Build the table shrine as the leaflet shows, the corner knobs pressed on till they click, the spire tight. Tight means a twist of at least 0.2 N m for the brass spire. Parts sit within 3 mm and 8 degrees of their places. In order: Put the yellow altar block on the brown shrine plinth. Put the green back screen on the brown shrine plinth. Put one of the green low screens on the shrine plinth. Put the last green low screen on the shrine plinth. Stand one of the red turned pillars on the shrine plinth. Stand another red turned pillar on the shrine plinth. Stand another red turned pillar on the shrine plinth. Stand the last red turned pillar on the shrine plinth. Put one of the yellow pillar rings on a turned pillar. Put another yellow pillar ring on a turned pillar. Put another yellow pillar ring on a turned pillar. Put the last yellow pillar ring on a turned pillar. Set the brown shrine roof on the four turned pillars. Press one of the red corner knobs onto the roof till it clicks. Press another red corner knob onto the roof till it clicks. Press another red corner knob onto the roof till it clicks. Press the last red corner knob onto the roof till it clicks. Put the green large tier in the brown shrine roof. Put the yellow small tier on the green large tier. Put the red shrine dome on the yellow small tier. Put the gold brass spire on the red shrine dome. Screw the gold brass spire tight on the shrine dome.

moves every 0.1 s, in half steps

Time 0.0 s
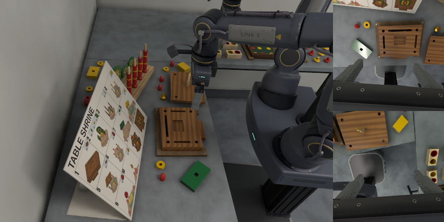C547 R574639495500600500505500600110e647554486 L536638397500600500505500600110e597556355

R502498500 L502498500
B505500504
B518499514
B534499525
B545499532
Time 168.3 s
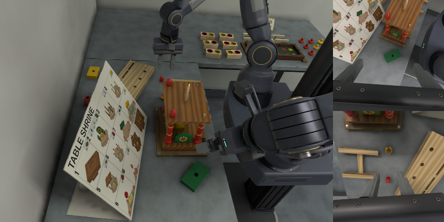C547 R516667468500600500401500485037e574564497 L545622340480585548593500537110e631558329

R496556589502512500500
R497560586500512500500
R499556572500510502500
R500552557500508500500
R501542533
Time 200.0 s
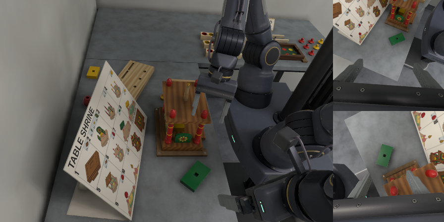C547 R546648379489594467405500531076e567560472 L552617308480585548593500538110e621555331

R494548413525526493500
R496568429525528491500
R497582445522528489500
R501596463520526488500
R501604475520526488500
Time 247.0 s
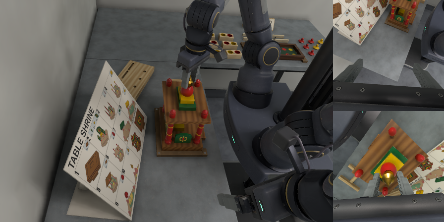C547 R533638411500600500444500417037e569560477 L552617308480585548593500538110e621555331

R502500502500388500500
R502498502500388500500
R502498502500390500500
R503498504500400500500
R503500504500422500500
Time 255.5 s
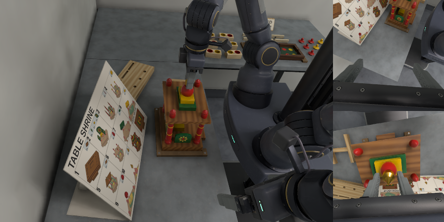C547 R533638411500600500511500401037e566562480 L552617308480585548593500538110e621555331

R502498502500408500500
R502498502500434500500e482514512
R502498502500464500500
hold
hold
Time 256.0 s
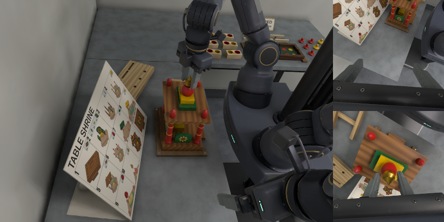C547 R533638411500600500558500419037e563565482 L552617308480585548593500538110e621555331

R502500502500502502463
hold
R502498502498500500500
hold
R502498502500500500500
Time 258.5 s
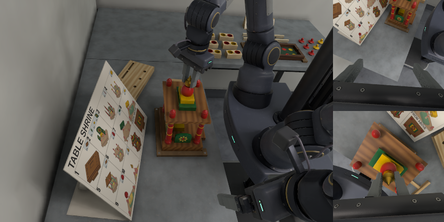C547 R533638411500600500430500572025e576556472 L552617308480585548593500538110e621555331

R502500502500612500500
R502502502500612500500
R502502502500614500500
R502502502500614500500
R502502502500612500500
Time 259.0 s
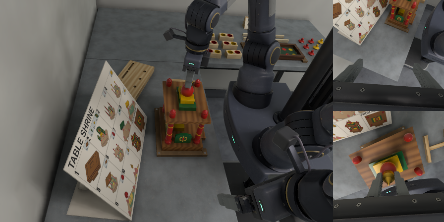C547 R533638411500600500535500594025e579554469 L552617308480585548593500538110e621555331

R502502502500612500500
R502502502500612500500
R502502502500614500500
R502502502500612500500
R502502502500614500500
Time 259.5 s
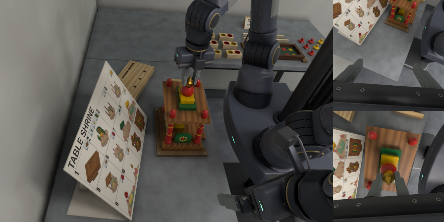C547 R533638411500600500598500519025e583553465 L552617308480585548593500538110e621555331

R502502502500610500500
R502502502500588500500
R502502502500564500500
R502502502500536500500
hold
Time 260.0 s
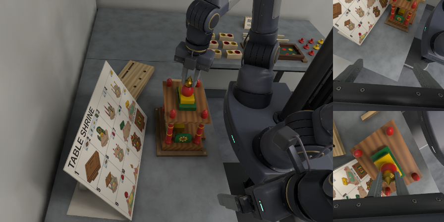C547 R533638411500600500591500459025e585552463 L552617308480585548593500538110e621555331

hold
R502502502500500500512
hold
hold
R502502502500498500500
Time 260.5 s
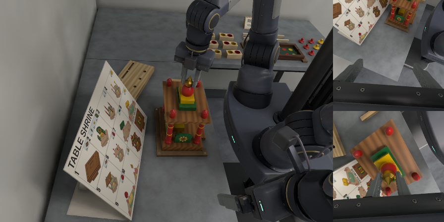C547 R533639411500600500591500459036e585552463 L552617308480585548593500538110e621555331

hold
hold
R501498504500496500500
R500498502500476500500
R502498502500452500500
R502500502500424500500
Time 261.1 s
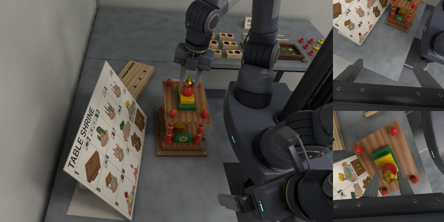C547 R533639411500600500596500470037e584552463 L552617308480585548593500538110e621555331

R503500504500402500500
R503500504500390500500
R502498502500386500500
R502498502500388500500
R500500502500388500500
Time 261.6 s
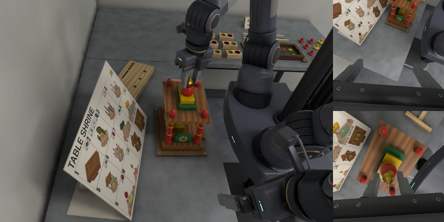C547 R533639411500600500582500558037e581553467 L552617308480585548593500538110e621555331

R502500502500386500500
R502500502500386498500
R503500504500390500500
R500500502500386500500
R502498502500388500500
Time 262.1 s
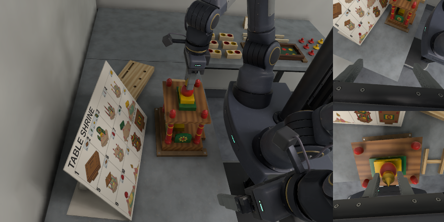C547 R533639411500600500493500600037e578555470 L552617308480585548593500538110e621555331

R502498502500388500500
R503500504500386500500
R503500504500388500500
R502500502500388500500
R502498502500386500500e481510516
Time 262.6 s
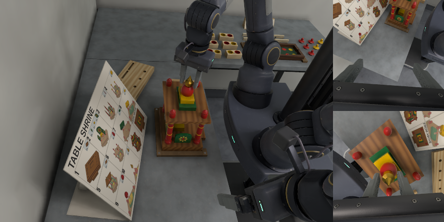C547 R533639411500600500407500536037e575556473 L552617308480585548593500538110e621555331

R502498502500388500500
R500498502500388500500
R502500502500386500500
R502500502500388500500
R502500502500386500500
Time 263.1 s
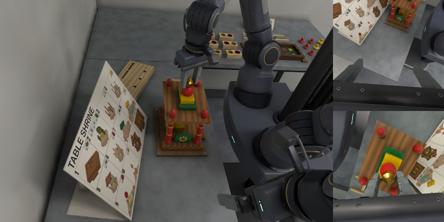C547 R533639411500600500421500438037e570559477 L552617308480585548593500538110e621555331

R502498502500388500500
R502500502500388500500
R502500502500388500500
R502500502500388500500
R502498502498392500500
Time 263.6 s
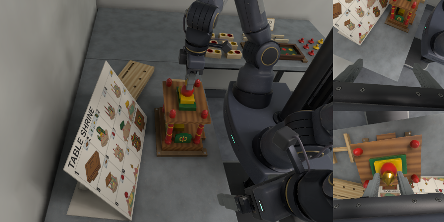C547 R533639411500600500512500401037e565562480 L552617308480585548593500538110e621555331

R503498504500412500500
R503498504500434500500
R502500502500464500500
hold
hold
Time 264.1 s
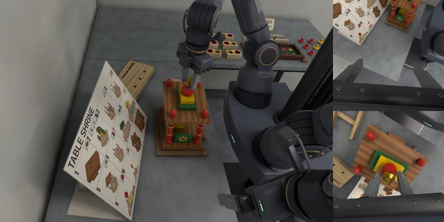C547 R533639411500600500559500419037e563564482 L552617308480585548593500538110e621555331

R502498502500502500463
hold
hold
hold
hold
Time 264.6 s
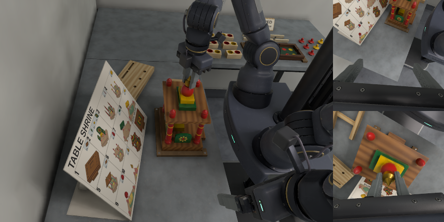C547 R533639411500600500558500419025e563564482 L552617308480585548593500538110e621555331

hold
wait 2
R502500502500522500500
R502500502500548500500
R502500502500578500500
R502500502500602500500
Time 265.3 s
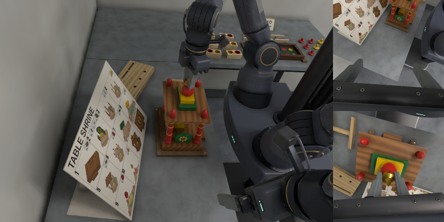C547 R533639411500600500537500407025e565563480 L552617308480585548593500538110e621555331

R502500502500610500500
R502500502500612500500
R500500502500614502500
R500500502500612502500
R502500502500612500500
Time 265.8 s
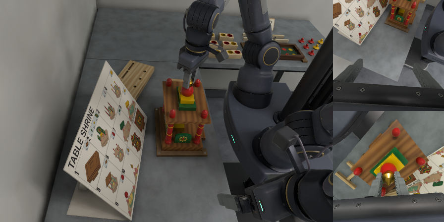C547 R533639411500600500434500425025e570559477 L552617308480585548593500538110e621555331

R502500502500614500500
R502498502500612500500
R502498502500612500500
R502498502500612500500
R502498502500612500500
